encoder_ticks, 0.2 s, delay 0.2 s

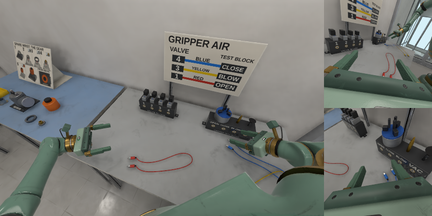R joints 60 105 -124 118 -82 -29 -15, 262 -470 132, 78 16 -61, 21 -98 1, 74. L joints 34 14 -21 50 144 -107 112, 471 84 149, -9 -99 -7, -100 9 0, 110. Torso joints 495. Base. Camera 99 -29 653, 64 -25 -72, -37 -93 0
2728,3246,640,3386,1113,1722,1877,74,2432,2212,1805,2613,3684,831,3319,110,495,0,0,2048

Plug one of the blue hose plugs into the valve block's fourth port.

2650,3092,631,3152,807,1597,2199,27,2431,2212,1805,2614,3684,832,3319,110,495,0,0,2048
